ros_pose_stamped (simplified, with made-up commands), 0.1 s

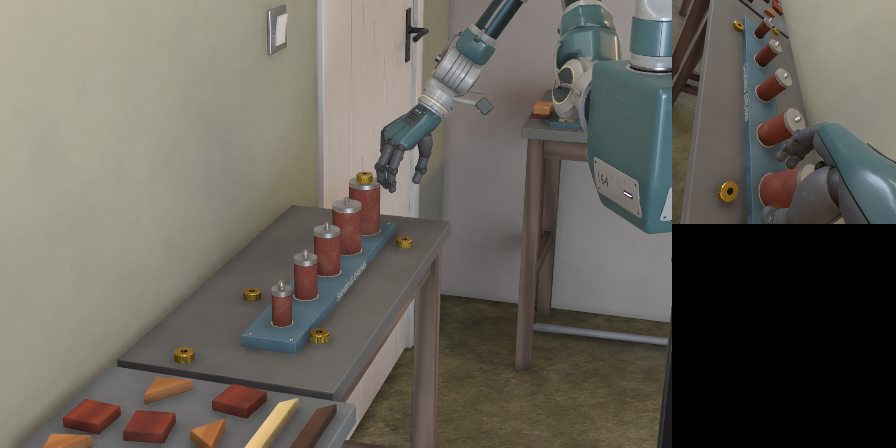R 276 -459 129, 8 -17 -98, 92 39 1, 50, tips 15 14 124, 24 80 125, 6 79 126, -10 40 66, -22 39 59. Base. Camera 896 1414 752, -24 -91 -34, -97 25 0
pose: {position: {x: 0.2756, y: -0.4585, z: 0.1290}, orientation: {x: 0.552, y: 0.828, z: -0.047, w: 0.080}}
gripper: {position: 0.0503}
thumb: {thumb_x: 0.0147, thumb_y: 0.0142, thumb_z: 0.1245}
index: {index_x: 0.0241, index_y: 0.0795, index_z: 0.1254}
middle: {middle_x: 0.0065, middle_y: 0.0795, middle_z: 0.1257}
ring: {ring_x: -0.0097, ring_y: 0.0402, ring_z: 0.0659}
little: {little_x: -0.0216, little_y: 0.0394, little_z: 0.0592}
base: {forward: 0.0000, left: 0.0000, turn_left: 0.000}

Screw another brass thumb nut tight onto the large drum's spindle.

pose: {position: {x: 0.2726, y: -0.4557, z: 0.1011}, orientation: {x: 0.490, y: 0.867, z: -0.047, w: 0.082}}
gripper: {position: 0.0508}
thumb: {thumb_x: 0.0145, thumb_y: 0.0137, thumb_z: 0.1245}
index: {index_x: 0.0240, index_y: 0.0800, index_z: 0.1258}
middle: {middle_x: 0.0065, middle_y: 0.0796, middle_z: 0.1258}
ring: {ring_x: -0.0097, ring_y: 0.0402, ring_z: 0.0660}
little: {little_x: -0.0214, little_y: 0.0395, little_z: 0.0593}
